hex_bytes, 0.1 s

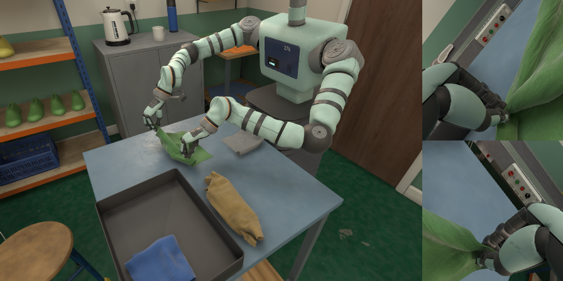R -220 503 745, -2 100 -1, -78 -3 -63, 0, tips 12 30 105, 18 39 105, 4 40 106. L -83 531 621, -16 98 -7, 89 17 42, 0, tips 14 -33 105, 18 -43 106, 5 -41 104. Base. Camera 576, -1 60 80, 100 1 0

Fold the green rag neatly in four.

7F686786680A803801FEF8008008008008008008008008007FB7F9815800800800FFF800800800800800800800800800800800800
